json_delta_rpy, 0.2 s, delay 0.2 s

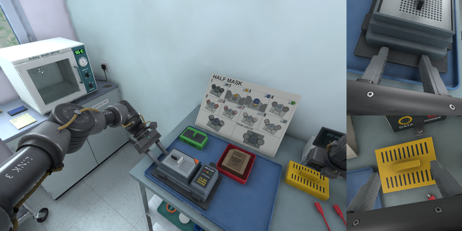R 533 -473 970, 43 -25 -87, -51 -86 0, 78. L 600 88 889, -39 -67 -64, -86 51 0, 49. Base. Camera 134 6 1478, 79 6 -61, 7 -100 0

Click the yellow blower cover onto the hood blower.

{"right": {"position": {"x": 7.6, "y": -4.7, "z": -22.7}}}
